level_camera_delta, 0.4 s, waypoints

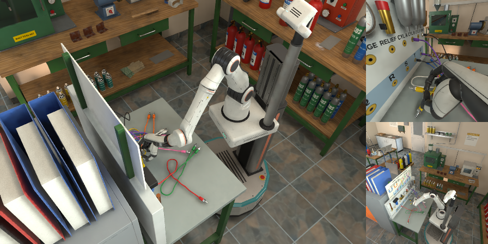R -198 1339 868, -46 82 -34, -60 0 80, 0, tips 26 57 154, 31 75 157, 9 65 89, -15 61 79, -31 60 72. Base. Camera 1409, 1 77 64, 100 -1 0

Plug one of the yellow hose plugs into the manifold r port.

R470505480498507504500t500508497i497493496m500500499r500500501l501499501 B500500500
